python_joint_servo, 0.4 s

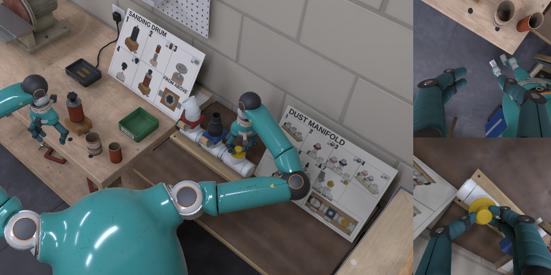R joints -47 80 91 118 -71 104 120, 259 -501 126, 1 5 -100, 27 96 5, 17, tips 0 -16 144, 12 19 145, -12 17 145. L joints 144 67 -78 108 -56 99 -48, 406 114 234, 0 0 -100, -56 -83 0, 55, tips 0 37 146, 12 -35 146, -12 -36 147. Torso joints 385. Base. Camera -720 22 1478, 60 -24 -76, -33 -94 4
right.servo_j([-0.820, 1.400, 1.584, 2.065, -1.231, 1.817, 2.095])
right.gripper.move(0.017)
right.move_thumb(0.000, -0.016, 0.144)
right.move_index(0.012, 0.019, 0.145)
right.move_middle(-0.012, 0.017, 0.145)
left.servo_j([2.507, 1.161, -1.358, 1.887, -0.970, 1.733, -0.838])
left.gripper.move(0.055)
left.move_thumb(0.000, 0.037, 0.146)
left.move_index(0.012, -0.035, 0.146)
left.move_middle(-0.012, -0.036, 0.147)
torso.move(0.385)
base.move(0.000, 0.000, 0.000)

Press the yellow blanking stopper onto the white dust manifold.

right.servo_j([-0.817, 1.401, 1.587, 2.064, -1.229, 1.823, 2.099])
right.gripper.move(0.002)
right.move_thumb(0.000, 0.000, 0.137)
right.move_index(0.012, 0.006, 0.141)
right.move_middle(-0.012, 0.005, 0.141)
left.servo_j([2.508, 1.162, -1.358, 1.888, -0.969, 1.733, -0.838])
left.gripper.move(0.056)
left.move_thumb(0.000, 0.036, 0.146)
left.move_index(0.012, -0.036, 0.146)
